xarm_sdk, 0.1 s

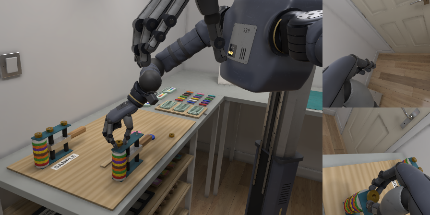R 503 -35 1003, 0 0 -100, 100 0 0, 18, tips 16 29 124, 24 61 126, 7 63 126, -10 43 56, -22 42 51. L 481 414 1362, 0 0 -100, -100 0 0, 96, tips 15 12 123, 21 -106 124, 4 -106 125, -13 -107 122, -28 -104 102. Camera 623 767 1423, -29 -89 -35, -96 29 4
right.set_servo_cartesian([503.5, -35.4, 1002.6, 179.9, 0.1, 90.1])
right.set_gripper_position(157)
right.move_thumb(16.4, 29.4, 124.2)
right.move_index(24.3, 61.2, 125.8)
right.move_middle(6.6, 62.9, 125.7)
right.move_ring(-9.9, 43.1, 56.1)
right.move_little(-21.8, 42.3, 51.2)
left.set_servo_cartesian([480.7, 414.0, 1361.5, 179.9, 0.0, -90.0])
left.set_gripper_position(850)
left.move_thumb(15.1, 12.0, 123.1)
left.move_index(21.1, -105.7, 124.2)
left.move_middle(4.0, -106.2, 125.3)
left.move_ring(-12.5, -106.9, 121.5)
left.move_little(-28.1, -104.4, 102.2)

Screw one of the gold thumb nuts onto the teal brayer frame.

right.set_servo_cartesian([503.0, -35.1, 1003.4, 179.8, 0.1, 90.1])
right.set_gripper_position(24)
right.move_thumb(16.8, 40.6, 121.2)
right.move_index(23.0, 55.3, 123.6)
right.move_middle(6.3, 57.5, 123.5)
right.move_ring(-10.1, 42.7, 55.8)
right.move_little(-21.2, 41.9, 51.0)
left.set_servo_cartesian([479.9, 414.2, 1361.9, 180.0, 0.0, -90.0])
